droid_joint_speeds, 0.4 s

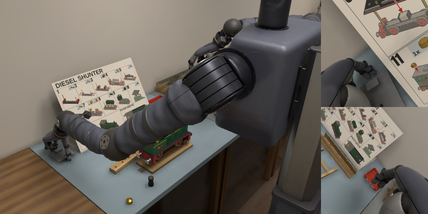R joints 53 85 -58 130 67 -55 31, 439 -300 262, 0 0 -100, 94 34 0, 78, tips 15 0 124, 24 93 126, 7 93 126, -10 40 66, -21 39 59. L joints 43 17 -30 45 24 -46 12, 710 268 15, 0 0 -100, -100 -2 0, 89, tips 15 5 124, 24 -98 125, 6 -99 125, -10 -40 66, -21 -39 60. Torso joints 749. Base. Camera -257 766 774, 58 -66 -48, -75 -66 0

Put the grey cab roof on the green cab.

[0.00, 0.00, 0.00, 0.00, 0.00, 0.00, 0.00, 0.19, 0.000, 0.000, 0.000, 0.000, 0.000, 0.000, 0.000, 0.000, 0.000, 0.000, 0.000, 0.000, 0.000, 0.000, 0.000, 0.00, 0.00, 0.00, -0.01, 0.00, 0.01, 0.00, 0.16, 0.000, -0.011, 0.000, 0.000, 0.014, 0.000, 0.000, 0.012, 0.000, 0.000, 0.000, 0.000, 0.000, 0.000, 0.000, 0.000, 0.000, 0.000, 0.000]
